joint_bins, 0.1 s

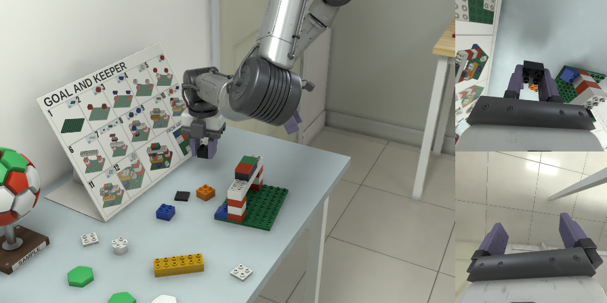R joints -48 1 3 86 25 -66 1, -101 -195 684, -37 36 -85, 37 90 22, 94. L joints 25 40 -87 114 27 -76 -37, 237 151 825, 0 0 -100, -89 45 -1, 31. Torso joints 522. Base. Camera 393 1302 1492, -16 -85 -50, -98 19 -1

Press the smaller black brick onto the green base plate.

128 128 128 128 128 128 128 255 127 131 133 139 129 119 141 0 128 128 128 128
